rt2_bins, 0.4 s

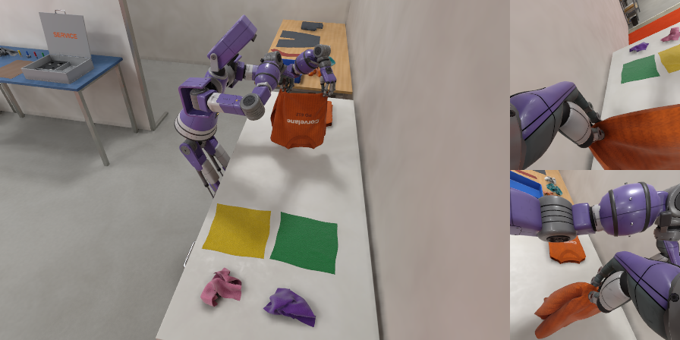R 411 84 1219, 0 0 -100, 59 81 0, 0, tips 17 46 121, 22 60 126, 4 58 125, -13 53 122. L 630 117 1218, 5 -7 -100, -62 78 -8, 2, tips 15 -32 124, 21 -49 125, 2 -47 126, -13 -47 121. Base. Camera 732 -1405 1956, -23 72 -66, 95 32 2

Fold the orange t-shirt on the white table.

0 128 128 128 128 128 128 255 128 128 128 128 128 128 128 128 128 128 128 128 128 128 128 128 128 128 255 128 128 128 128 128 128 128 128 128 128 128 128 127 156 128
